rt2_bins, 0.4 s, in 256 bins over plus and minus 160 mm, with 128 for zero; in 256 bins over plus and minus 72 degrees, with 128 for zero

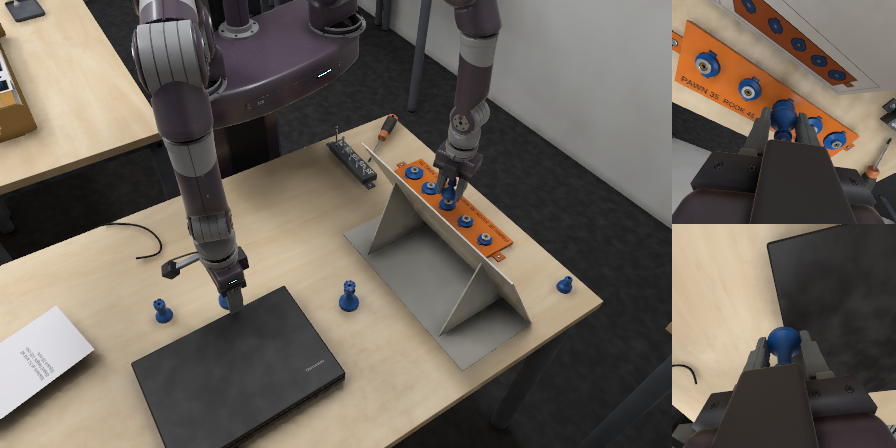R 339 -339 86, -1 0 -100, 99 -15 -1, 45. L 426 230 72, -2 0 -100, -97 -25 2, 37. Base. Camera 904 -564 942, -50 44 -75, 66 75 0

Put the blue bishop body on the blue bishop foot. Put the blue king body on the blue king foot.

0 128 128 128 128 128 128 159 127 132 117 128 127 128 181 128 128 128
